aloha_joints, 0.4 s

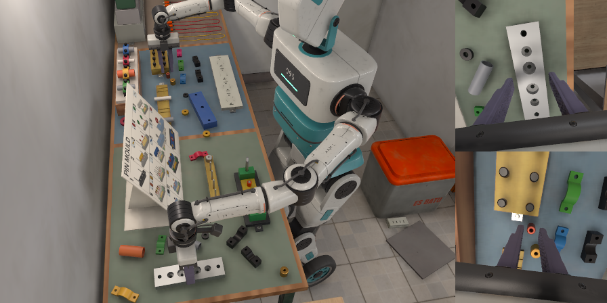R joints 106 87 -114 79 -88 83 -83, 377 -613 47, 0 0 -100, -97 26 0, 28. L joints 85 27 -85 39 85 -88 -2, 631 321 43, 0 0 -100, 24 97 0, 66. Torso joints 366. Base. Camera 761 867 1110, -29 -62 -73, -91 42 0
[1.477, 0.470, -1.492, 0.682, 1.491, -1.529, -0.033, 0.52, 1.855, 1.519, -1.985, 1.379, -1.534, 1.445, -1.452, 0.22, 0.366, 0.000, 0.000, 0.000]

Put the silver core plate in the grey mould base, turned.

[1.438, 0.456, -1.487, 0.653, 1.479, -1.492, -0.046, 0.52, 1.855, 1.519, -1.985, 1.380, -1.534, 1.446, -1.452, 0.22, 0.366, 0.000, 0.000, 0.000]
